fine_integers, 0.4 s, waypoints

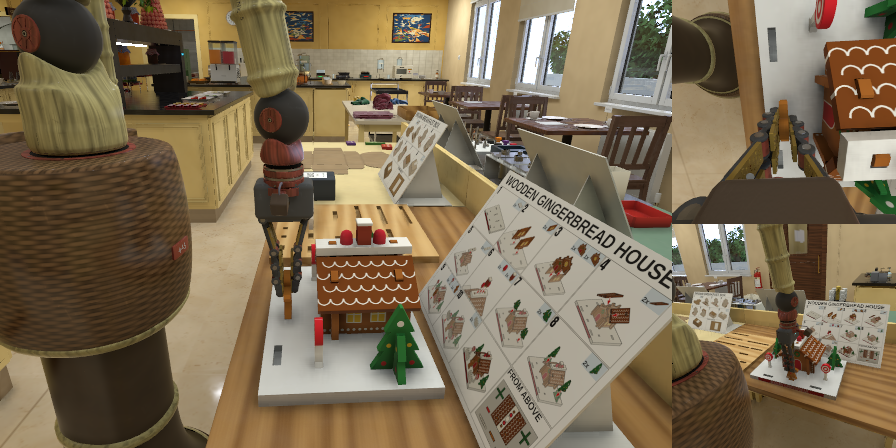R 429 -71 89, 0 0 -100, 98 20 0, 11. Base. Camera 594 -718 445, -12 93 -35, 99 13 1
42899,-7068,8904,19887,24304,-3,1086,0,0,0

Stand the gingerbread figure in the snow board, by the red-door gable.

42904,-7130,8018,19884,24290,7,0,-5,8,-1
